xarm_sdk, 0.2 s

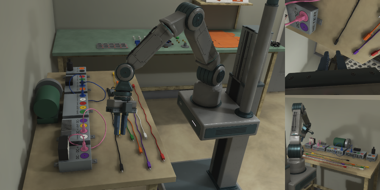R 567 321 932, 13 45 -89, -87 -37 -32, 19. Base. Camera 715 1209 1580, -22 -85 -48, -97 22 5
arm.set_servo_cartesian([567.3, 320.7, 931.9, -160.2, 19.8, -59.9])
arm.set_gripper_position(146)
base.move(0.0, 0.0, 0.0)

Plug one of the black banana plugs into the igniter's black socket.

arm.set_servo_cartesian([564.4, 325.6, 908.2, -162.6, 28.4, -65.8])
